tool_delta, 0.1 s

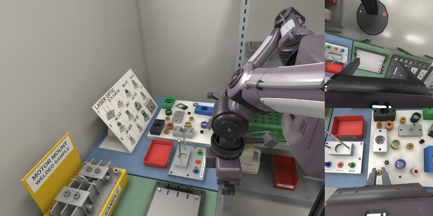R 168 704 862, -49 87 9, 19 0 98, 14. L 108 479 350, 0 100 0, -12 0 -99, 110. Base. Camera 782, -5 56 83, 100 9 0

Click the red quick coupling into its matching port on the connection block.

R511450508504500493486 L500500500500500500500 B500500500
